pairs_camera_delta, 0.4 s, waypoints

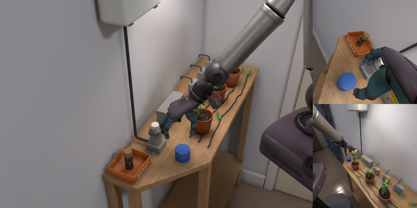R 77 96 1119, 2 82 58, -99 9 -9, 68, tips 15 6 124, 24 89 125, 6 90 125, -10 41 66, -21 39 59. Camera 851, -4 -81 -59

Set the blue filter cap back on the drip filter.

position x=+12 y=+33 z=+16 rotation rx=+0.9 ry=-2.0 rz=-2.7 grip=-1 thumb thumb_x=+0 thumb_y=-1 thumb_z=+0 index index_x=+0 index_y=+0 index_z=+0 middle middle_x=+0 middle_y=-2 middle_z=+0 little little_x=+1 little_y=+0 little_z=+0
